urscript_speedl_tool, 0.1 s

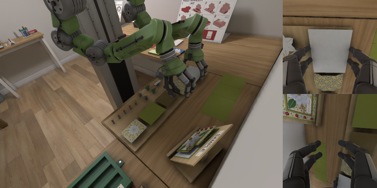R 98 403 417, 27 91 -31, -71 40 57, 44, tips 18 -30 146, 18 30 146, -18 30 146, -18 -30 146. L 203 475 639, 0 100 0, 72 0 -70, 99, tips 18 57 147, 18 -58 147, -18 -57 147, -18 58 147. Base. Camera 1312, -12 67 73, 98 18 0

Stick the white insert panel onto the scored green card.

speedl(in_tool([0.000, 0.000, 0.000, 0.00, 0.00, 0.00]), a=5) # right
rq_move(164) # right
set_thumb([0.000, 0.000, 0.000]) # right
set_index([0.000, 0.000, 0.000]) # right
set_middle([0.000, 0.000, 0.000]) # right
set_ring([0.000, 0.000, 0.000]) # right
speedl(in_tool([0.004, 0.005, 0.003, 0.00, 0.00, 0.00]), a=5) # left
rq_move(84) # left
set_thumb([0.000, 0.000, 0.000]) # left
set_index([0.000, 0.000, 0.000]) # left
set_middle([0.000, 0.000, 0.000]) # left
set_ring([0.000, 0.000, 0.000]) # left
set_base([0.000, 0.000, 0.00])
